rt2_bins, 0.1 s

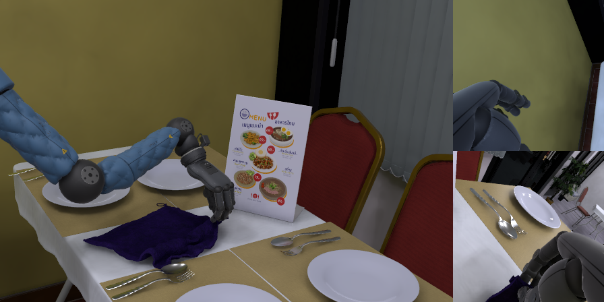R 306 -738 61, -5 -8 -100, -47 -88 9, 0, tips 18 42 121, 25 58 124, 6 58 124, -13 55 121. L 496 -49 576, 0 0 -100, -100 0 0, 96, tips 17 13 122, 29 -106 123, 6 -107 125, -18 -107 121. Camera -992 -969 712, 92 16 -35, 18 -98 5

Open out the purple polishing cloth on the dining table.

0 134 139 134 123 132 128 255 128 128 128 128 128 128 128 128 128 128 128 128 128 128 128 128 128 128 0 128 128 128 128 128 128 128 128 128 128 128 128
